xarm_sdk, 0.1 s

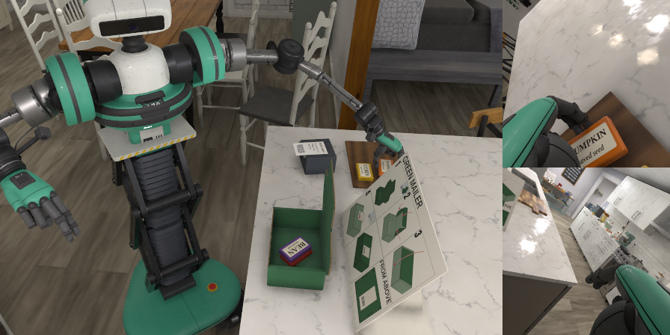R 461 -338 331, 31 12 -94, 88 32 34, 96, tips 15 -12 123, 23 106 124, 6 106 125, -10 40 67, -21 39 60. L 420 702 47, 0 0 -100, -67 -75 0, 47, tips 15 -15 124, 23 -77 125, 6 -77 125, -10 -41 57, -21 -40 52. Base. Camera 1184 -307 961, -68 40 -62, 51 86 0
right.set_servo_cartesian([461.4, -337.8, 331.4, 160.2, -0.5, 110.1])
right.set_gripper_position(850)
right.move_thumb(15.2, -12.3, 123.0)
right.move_index(23.2, 105.6, 124.3)
right.move_middle(5.9, 106.4, 125.3)
right.move_ring(-10.2, 39.9, 66.7)
right.move_little(-21.0, 38.9, 60.1)
left.set_servo_cartesian([419.8, 701.9, 46.9, -179.9, -0.1, -41.8])
left.set_gripper_position(416)
left.move_thumb(14.9, -15.4, 124.2)
left.move_index(23.3, -77.3, 125.4)
left.move_middle(5.9, -77.3, 124.9)
left.move_ring(-9.5, -40.7, 57.3)
left.move_little(-21.0, -39.6, 52.2)
base.move(0.0, 0.0, 0.0)

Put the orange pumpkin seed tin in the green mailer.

right.set_servo_cartesian([461.2, -338.3, 331.4, 160.2, -0.5, 110.1])
right.move_thumb(14.9, -12.0, 123.1)
right.move_index(22.6, 105.7, 124.2)
right.move_middle(5.5, 106.4, 125.3)
right.move_ring(-10.2, 40.1, 66.3)
right.move_little(-21.4, 38.8, 60.6)
left.set_servo_cartesian([424.2, 685.9, 74.5, -180.1, -0.3, -43.7])
left.set_gripper_position(286)
left.move_thumb(15.9, -32.5, 121.5)
left.move_index(22.5, -67.9, 124.2)
left.move_middle(6.4, -68.0, 122.9)
left.move_ring(-10.0, -41.2, 56.7)
left.move_little(-21.1, -40.6, 51.4)
